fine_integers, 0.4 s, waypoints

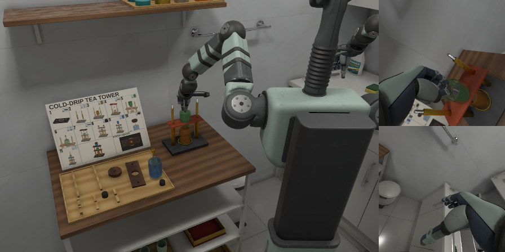R 418 -238 428, 0 0 -100, 100 0 0, 81, tips 13 -10 103, 18 89 104, 3 90 105, -11 90 102. L 494 395 206, 6 5 -100, -97 -25 -7, 5, tips 14 -32 104, 21 -51 105, 6 -47 105, -9 -36 47. Base. Camera -768 360 879, 85 1 -52, 1 -100 0
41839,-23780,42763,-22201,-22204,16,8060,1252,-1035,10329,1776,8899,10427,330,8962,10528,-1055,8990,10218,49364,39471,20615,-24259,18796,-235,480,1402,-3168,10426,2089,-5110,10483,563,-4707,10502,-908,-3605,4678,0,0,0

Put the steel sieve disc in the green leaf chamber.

41830,-23811,42764,-22206,-22206,15,8060,1251,-1033,10330,1776,8897,10428,329,8961,10529,-1056,8988,10219,49351,39507,20391,-24382,18884,-143,0,1474,-4330,10023,1929,-4375,10247,535,-4214,10286,-911,-3607,4670,-3,-11,-1
